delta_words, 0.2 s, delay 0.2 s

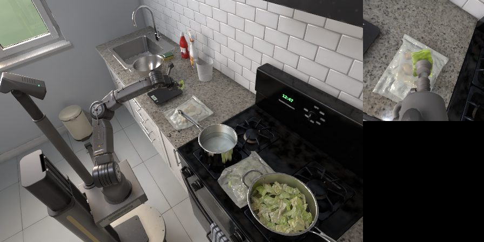R -116 783 1091, 52 65 55, 86 -38 -35, 0. Base. Camera 1927, -10 70 71, 99 14 0

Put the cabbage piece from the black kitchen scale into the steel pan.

R right 0 B500379500
